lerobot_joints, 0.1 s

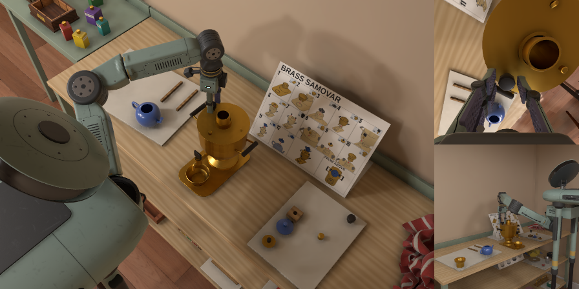R joints -67 117 80 96 62 96 -152, 699 114 237, 0 0 -100, -87 -49 0, 36. Torso joints 603. Base. Camera 30 -544 1311, 42 40 -81, 68 -73 -1
{"j1.pos": -67.1, "j2.pos": 116.6, "j3.pos": 80.1, "j4.pos": 96.1, "j5.pos": 62.4, "j6.pos": 96.1, "j7.pos": -152.1, "grip.pos": 30, "t1.pos": 603.0, "forward.pos": 0.0, "left.pos": 0.0, "turn_left.pos": 0.0}

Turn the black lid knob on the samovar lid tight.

{"j1.pos": -67.1, "j2.pos": 116.7, "j3.pos": 80.0, "j4.pos": 96.2, "j5.pos": 62.4, "j6.pos": 96.1, "j7.pos": -151.7, "grip.pos": 0, "t1.pos": 603.0, "forward.pos": 0.0, "left.pos": 0.1, "turn_left.pos": 0.0}
